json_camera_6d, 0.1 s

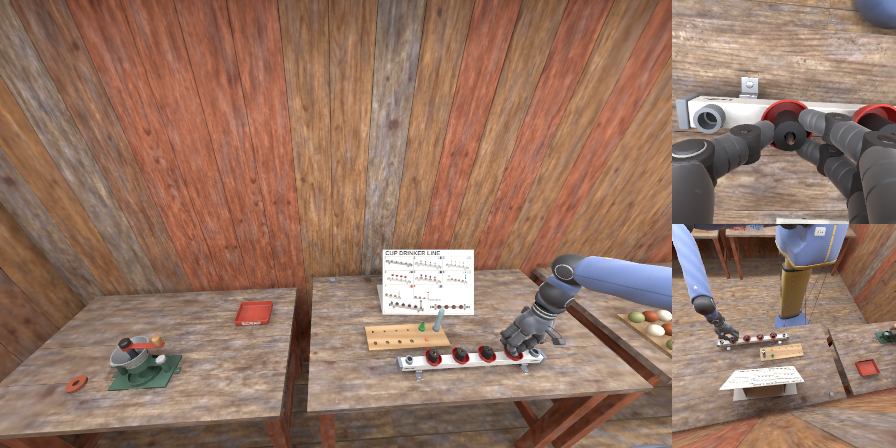R 654 443 806, -5 88 48, -100 -2 -8, 19, tips 0 -19 176, 15 23 178, -15 23 178. Base. Camera 886, -1 -87 -49
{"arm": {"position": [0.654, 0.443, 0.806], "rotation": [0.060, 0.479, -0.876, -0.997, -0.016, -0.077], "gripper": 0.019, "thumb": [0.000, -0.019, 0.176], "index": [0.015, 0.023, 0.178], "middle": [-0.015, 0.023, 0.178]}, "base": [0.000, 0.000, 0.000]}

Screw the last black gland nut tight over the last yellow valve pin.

{"arm": {"position": [0.654, 0.443, 0.804], "rotation": [-0.351, 0.450, -0.821, -0.935, -0.220, 0.279], "gripper": 0.005, "thumb": [0.000, -0.007, 0.171], "index": [0.015, 0.011, 0.174], "middle": [-0.015, 0.013, 0.175]}, "base": [0.000, 0.000, 0.000]}
